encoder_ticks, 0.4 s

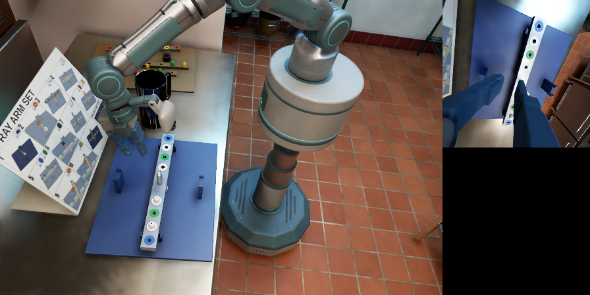R joints -41 57 63 9 71 -58, 506 463 1054, -24 -2 -97, -97 -9 24, 25. Torso joints 342. Base. Camera 266 1017 1777, 2 -65 -76, -98 -15 10
1580,2701,2765,2149,2853,1391,25,342,0,0,2048

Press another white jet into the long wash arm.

1671,2691,2768,2126,2861,1325,25,342,0,0,2048
